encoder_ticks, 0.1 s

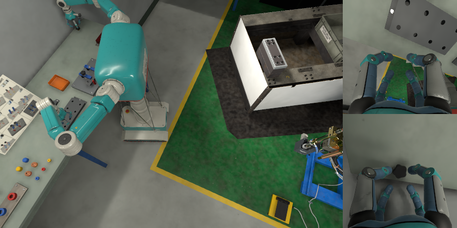R joints 60 68 -61 58 90 -83 -33, 520 -547 55, -1 1 -100, 83 55 0, 47, tips 0 -30 123, 30 0 123, 0 30 123, -30 0 123. L joints 72 88 -70 127 -83 81 9, 359 344 139, 0 -1 -100, 70 -71 1, 41, tips 0 27 123, 27 0 123, 0 -27 123, -27 0 123. Torso joints 459. Base. Camera -318 796 1298, 2 -40 -92, -100 -2 -1
2732,2826,1349,2705,3074,1106,1678,47,0,-30,123,30,0,123,0,30,123,-30,0,123,2872,3054,1249,3490,1100,2965,2149,41,0,27,123,27,0,123,0,-27,123,-27,0,123,459,0,0,2048

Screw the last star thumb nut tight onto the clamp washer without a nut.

2735,2819,1348,2689,3071,1108,1670,47,0,-31,123,31,0,123,0,31,123,-30,0,123,2872,3052,1249,3488,1100,2966,2149,40,0,27,123,27,0,123,0,-26,123,-26,0,123,459,0,0,2048
